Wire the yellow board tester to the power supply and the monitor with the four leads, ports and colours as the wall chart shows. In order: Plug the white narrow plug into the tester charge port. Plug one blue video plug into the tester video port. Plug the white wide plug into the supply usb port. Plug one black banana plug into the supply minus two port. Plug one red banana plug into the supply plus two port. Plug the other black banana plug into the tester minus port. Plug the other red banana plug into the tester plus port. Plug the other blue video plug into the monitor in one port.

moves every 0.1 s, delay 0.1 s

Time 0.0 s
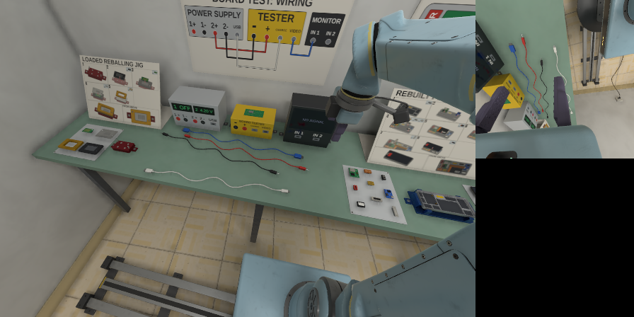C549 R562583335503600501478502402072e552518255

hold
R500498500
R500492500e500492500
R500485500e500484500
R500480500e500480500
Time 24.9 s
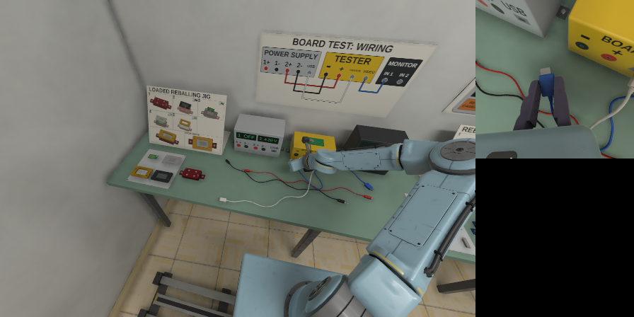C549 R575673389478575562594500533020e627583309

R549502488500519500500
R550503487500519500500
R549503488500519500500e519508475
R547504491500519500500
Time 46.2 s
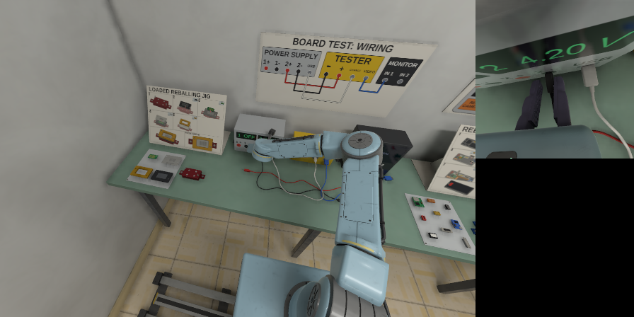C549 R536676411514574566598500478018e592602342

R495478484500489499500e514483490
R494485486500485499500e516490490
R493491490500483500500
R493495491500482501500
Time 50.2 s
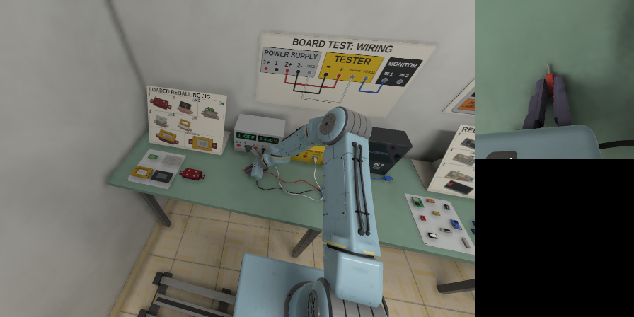C549 R514688391434574515523500597011e570583344

hold
hold
R500499501500501500500
R501487502500507500500
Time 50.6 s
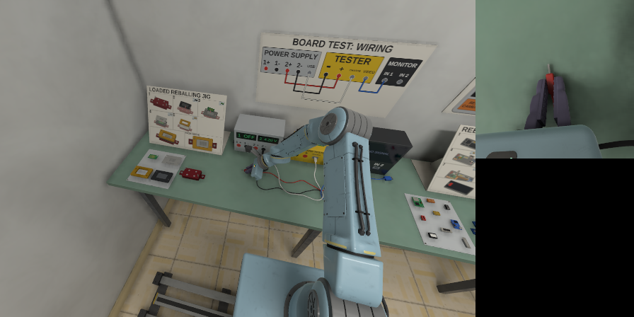C549 R514688391434574515523500597010e571583344

R501473502500513500500
R501472503500516500500
R502481505500517500500
R502491504500514500500e535509494
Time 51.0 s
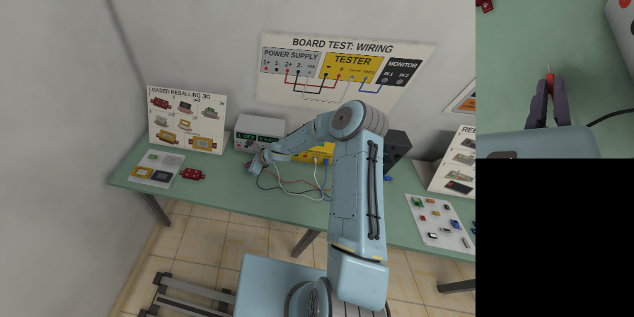C549 R514678392440574530544500590010e577576339

R502494501500511500500e546523497
R501497500499508500500e553538496
R503494504500510500500e552547495
R505492505500514500500e540541494
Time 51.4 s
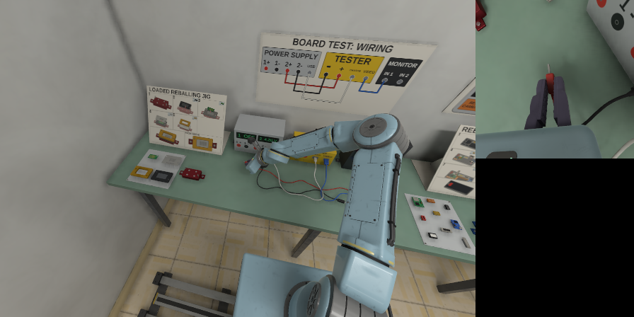C549 R515676393445574538557501582010e597590337

R506492507501518500500e523529496
R504494506501518500500e511520499
R504496506500518500500e505515501
R504497505500518500500
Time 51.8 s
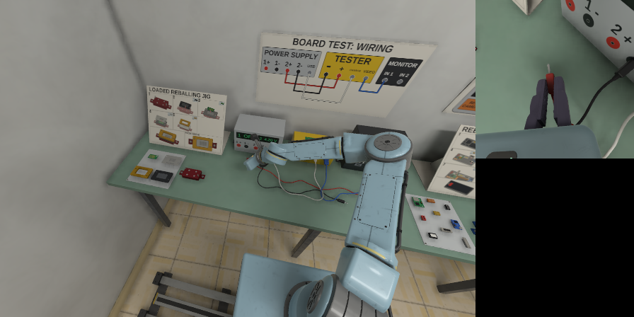C549 R517673396457574551577501564010e604600336

R504498505501518500500
R504499505501518500500
R504500504500518500500
R503500504500518500500e491503506
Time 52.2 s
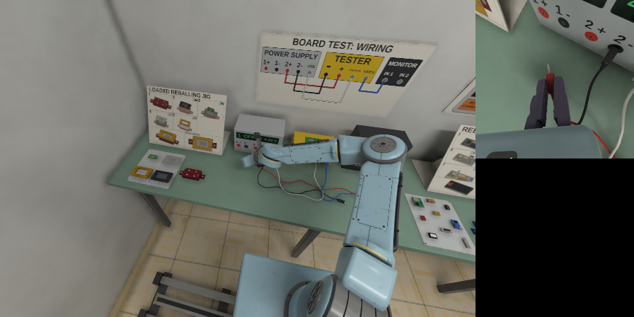C549 R519673398472574562591500541010e602602338

R504501504500517500500
R504502504500517500500
R504503504500518500500
R504503505500518500500e483500508
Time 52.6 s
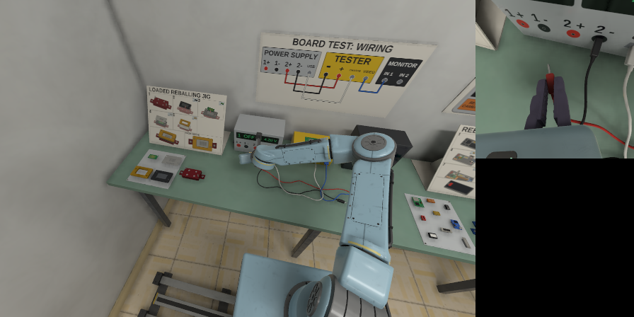C549 R521674400489574567599501515010e596602341

R505504506500518500500e483502508
R505505507500518500500
R505507511499517499500e477495508
R506509516499515499500e474493508
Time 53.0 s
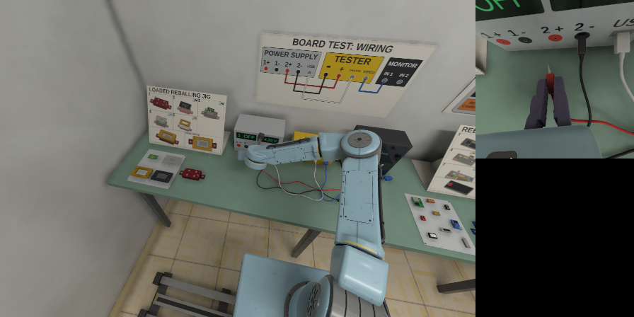C549 R523676403508574567599500488010e588602344

R506508518500512500500e480496506
R504504511e490499503
R501501503500502500500
R500500500
